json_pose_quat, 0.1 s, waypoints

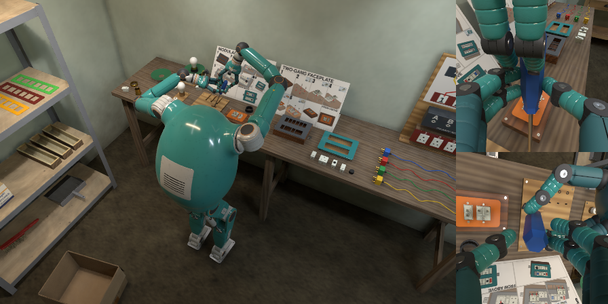R 450 130 1079, -19 33 -93, -20 91 36, 37, tips 0 -27 146, 12 29 146, -12 25 146. L 435 149 1046, 40 -85 -35, -90 -43 0, 19, tips 0 19 145, 12 -18 146, -12 -17 146. Base. Camera -872 -680 2171, 58 35 -73, 51 -86 0
{"right": {"position": [0.450, 0.130, 1.079], "rotation": [0.077, 0.116, -0.974, -0.176], "gripper": 0.037, "thumb": [0.000, -0.027, 0.146], "index": [0.012, 0.029, 0.146], "middle": [-0.012, 0.025, 0.146]}, "left": {"position": [0.435, 0.149, 1.046], "rotation": [0.308, 0.693, -0.439, 0.482], "gripper": 0.019, "thumb": [0.000, 0.019, 0.145], "index": [0.012, -0.018, 0.146], "middle": [-0.012, -0.017, 0.146]}, "base": [0.000, 0.000, 0.000]}

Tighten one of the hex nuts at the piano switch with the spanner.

{"right": {"rotation": [0.082, 0.075, -0.979, -0.171], "gripper": 0.036, "index": [0.012, 0.026, 0.146], "middle": [-0.012, 0.026, 0.146]}, "left": {"gripper": 0.005, "thumb": [0.000, -0.002, 0.136], "index": [0.012, -0.002, 0.140], "middle": [-0.012, -0.002, 0.140]}}
